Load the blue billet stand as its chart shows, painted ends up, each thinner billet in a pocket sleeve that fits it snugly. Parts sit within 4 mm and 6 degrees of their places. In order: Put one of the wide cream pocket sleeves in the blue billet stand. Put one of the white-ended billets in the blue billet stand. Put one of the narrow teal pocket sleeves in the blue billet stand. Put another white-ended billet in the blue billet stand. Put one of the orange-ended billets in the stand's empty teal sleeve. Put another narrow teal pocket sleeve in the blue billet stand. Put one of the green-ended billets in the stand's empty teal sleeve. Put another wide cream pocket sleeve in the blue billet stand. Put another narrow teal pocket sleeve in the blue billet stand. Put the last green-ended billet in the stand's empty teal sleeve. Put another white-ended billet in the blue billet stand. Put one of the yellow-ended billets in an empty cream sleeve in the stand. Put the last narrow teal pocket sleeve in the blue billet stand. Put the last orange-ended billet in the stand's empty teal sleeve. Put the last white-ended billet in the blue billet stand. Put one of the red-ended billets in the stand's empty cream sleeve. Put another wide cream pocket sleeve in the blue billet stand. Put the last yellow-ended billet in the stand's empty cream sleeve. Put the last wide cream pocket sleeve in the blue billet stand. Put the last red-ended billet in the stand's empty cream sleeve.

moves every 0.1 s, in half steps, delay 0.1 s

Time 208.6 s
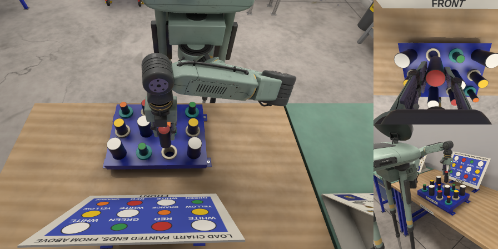C557 R488645332500600499400500497039e571613355

R503524500e506512500
Re503504500
hold
hold
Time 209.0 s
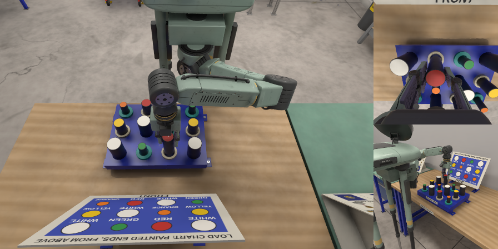C557 R489650332500600499400500497039e572615355

R499498499
R499504496
R500508497
R500510500
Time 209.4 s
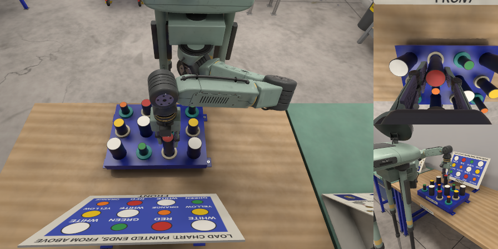C557 R488652331500600500400500497039e572616355

R499510501
R499510501
R500518500
R501528501
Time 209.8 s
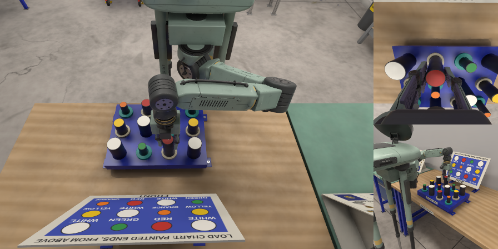C557 R488655331500600499400500497039e573618355

R501532501e511514503
R501530501e507512502
R500520500e507508502
R499510501
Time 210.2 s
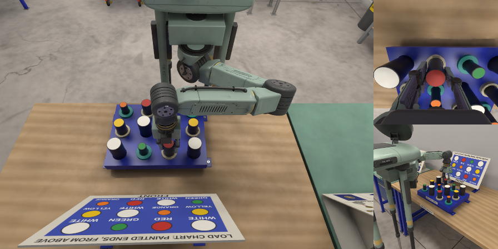C557 R489663331500600499400500497039e574621355

hold
hold
hold
hold
R500500500499500501519
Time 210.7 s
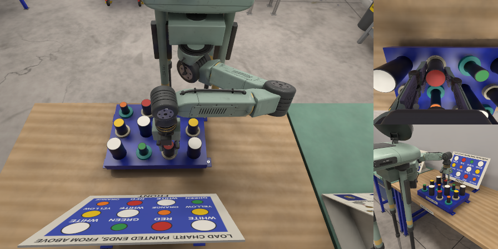C557 R488664331500600499400500497039e574621355

R500498500
R500496500500500500500
R500492500
R500474500
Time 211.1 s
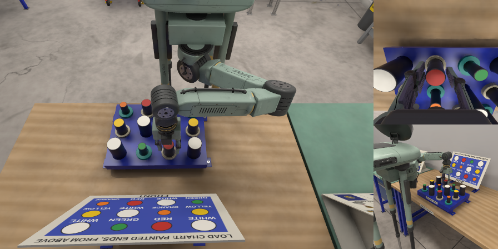C557 R488663331500600499400500497057e574621355

R500452503
R500438514
R500438531
R498436558e500458520
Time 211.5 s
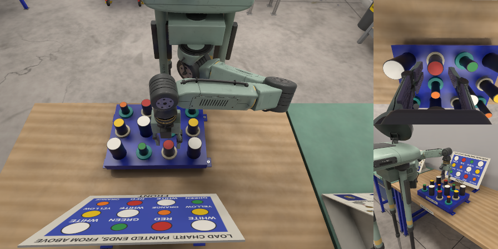C557 R488652334500600499400500497058e573616356

R497436578
R497438589
R497444586
R497452575
